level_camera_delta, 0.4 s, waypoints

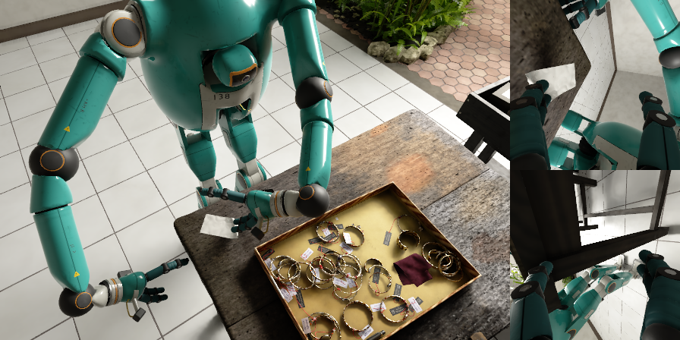R -221 890 334, 69 60 41, -52 80 -30, 126, tips 0 -72 146, 12 71 147, -12 71 146. L -79 715 442, -86 47 20, -46 -88 11, 126, tips 0 75 145, 12 -74 147, -12 -74 147. Camera 1603, 0 78 62, 100 0 0

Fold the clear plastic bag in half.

R500499500500500500499t500500500i500500500m500500501 L500510500500500500500
